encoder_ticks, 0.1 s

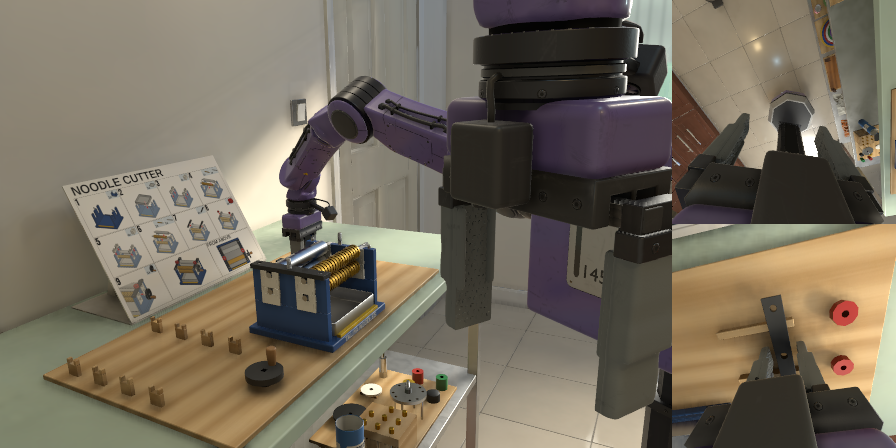R joints 133 54 -69 64 53 -68 -18, 177 -796 31, 0 -1 -100, -85 -53 0, 36. L joints 151 32 51 97 -8 -107 80, 461 158 318, 0 0 -100, 0 -100 0, 94. Torso joints 743. Base. Camera 673 349 456, -44 -86 -26, -89 46 -4
3567,2661,1268,2773,2648,1270,1842,36,3763,2417,2628,3146,1954,828,2954,94,743,0,0,2048

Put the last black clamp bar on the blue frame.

3566,2662,1269,2771,2647,1270,1843,0,3763,2417,2628,3146,1954,828,2954,94,743,0,0,2048
